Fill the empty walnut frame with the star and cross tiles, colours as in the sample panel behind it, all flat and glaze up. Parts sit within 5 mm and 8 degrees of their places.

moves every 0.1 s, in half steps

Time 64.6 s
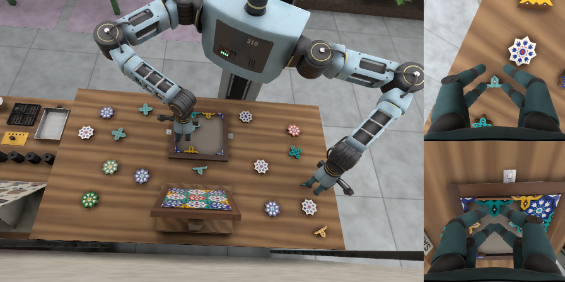C565 R490709354500600500504500600012t519486630i519514630m481506631r481495631e432643403 L618709305510598483413500451027t519522631i519478631m481478631r481521631e660633371

R510510499 L498504502
R504508502 L498502502
R500506502498500498500
hold
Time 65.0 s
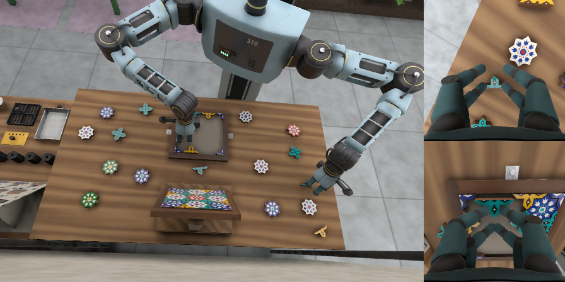C565 R491711354500600500503500600012t519486630i519514630m481506631r481495631e433644402 L618710305510598482413500451027t519522631i519478631m481478631r481521631e660633371

hold
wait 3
R498500504 L498498502
R496502504 L496498504
hold
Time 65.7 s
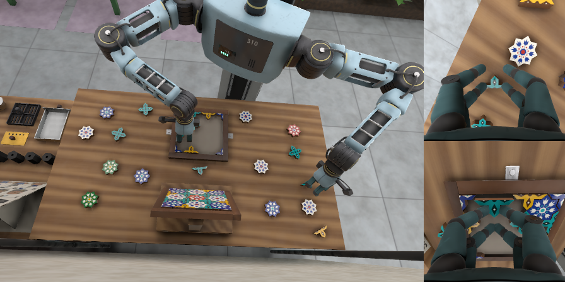C565 R491711354501600500503500600012t519486630i519514630m481506631r481495631e432644402 L618710305510598482413500451027t519522631i519478631m481478631r481521631e660633371

hold
hold
R498504502 L500516502
R496508502 L498530502
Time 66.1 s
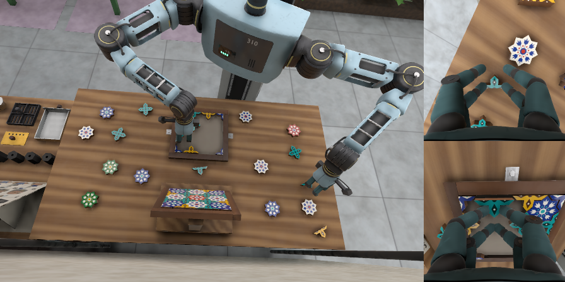C565 R491712354501600500503500600012t519486630i519514630m481506631r481495631e432644402 L618711306510598482413500451027t519522631i519478631m481478631r481521631e659633371

R496514502 L498538502
R496518502 L498534502t500495500i500505500m500505500r500495500
R498518502 L500524504
R498518502 L498514504t500495500i500505500m500505500r500495500
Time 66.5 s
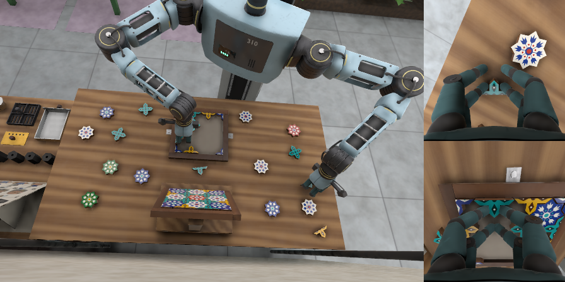C565 R490715354501600500503500600012t519486630i519514630m481506631r481495631e432646403 L618717306510598483413500451020t519518631i519482631m481482631r481518631e659633368

R500514502 Lt500495500i500505500m500505500r500495500
R500510504t500509497i500483492 L500502502t500495500i500505500m500505500r500495500
R500506504 Lt500495500i500505500m500502500r500498500
Rt500507498i500487495m500487494r500513494 Lt500495500i500505500m500499500r500500499
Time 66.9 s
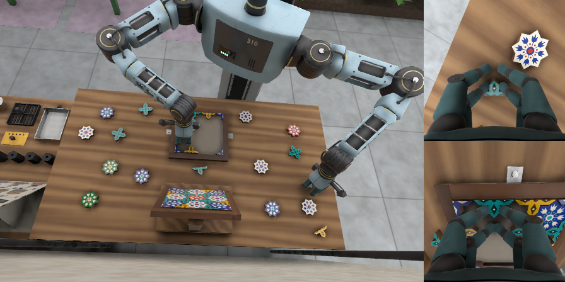C565 R490717354501600500503500600012t519485631i519514630m481506631r481495631e432647402 L618717306510598482413500451008t519512631i519487631m481484632r481515632e659633368

Rt500503499i500496499m500496498r500504498 Lt500495500i500505500m500499500
R498498502t500499499i500502500m500501500r500499500 Lt500495500i500505500
R498496502t500497500i500504500m500503500r500497500 Lt500495500i500505500
R498492502t500496500i500505500m500505500r500495500 Lt500496500i500505500r500501501
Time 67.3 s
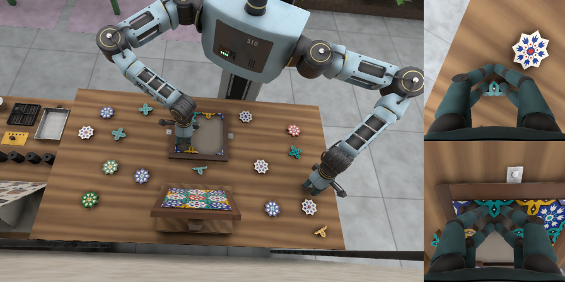C565 R490716354501600500503500600017t519483631i519517631m481508631r481492632e432647403 L618718306510598482413500451000t519506631i519492631m481483632r481516631e659633368

R500482502t500492500i500509500m500513499r500486499 Lt500498499i500504498m500506498r500496499
R498470502t500494500i500506500 Lt500498498m500507498r500495499
R489458509500498502500t500498500i500502500m500510499 Lm500506498
R476452519500496502500m500505500r500495500 L498496502t500496498i500505498m500507498r500494498
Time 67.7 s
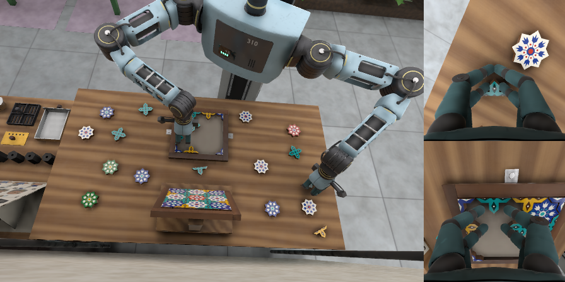C565 R490711355500600500502500600029t519477631i519523631m481520631r481480631e432645403 L618718306510598482413500451000t519506631i519493631m481485631r481515631e659633368

R454462538500494500500 L498484502t500496499
R430478554500492500500 L496470502
R408490571502490500500e448484607 L485456506498506500500t500497499
R393496583502488500500e451480629 L467452508500514500500
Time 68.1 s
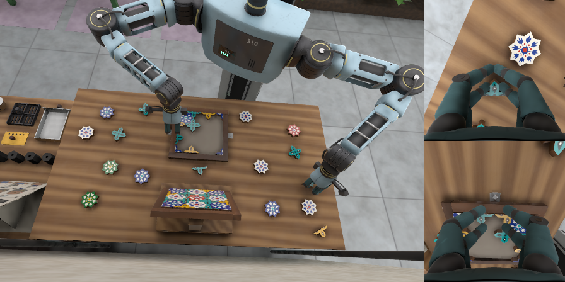C565 R477707364500600499497501600027t519478631i519522631m481521631r481479631e424641415 L616712306510598482412500452000t519505631i519493631m481486631r481515631e659633369

R386500590502488500500 L435456512500532500500
R386502592502486500500 L403466517500548500500
R391502585502486502500 L372480529500564500500
R402504578502488502500 L356490539500574500500
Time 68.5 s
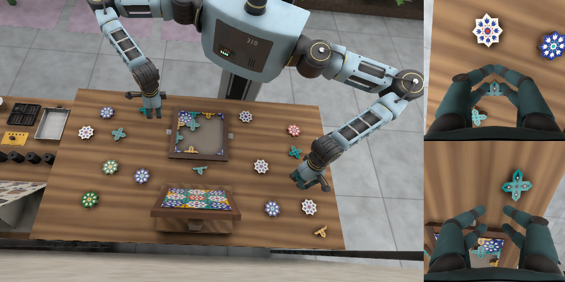C565 R458707379501600500489500599027t519478631i519522631m481521631r481479631e419639441 L599707309504598480402500480000t519505631i519493631m481486631r481515631e657634365

R421506564502492502500 L347498550500580500500
R439508549500494502500 L348498558500584502500
R460508533500496502500 L351500568500586502500t500498499
R476510519 L354500575500586502500i500504498e431526411
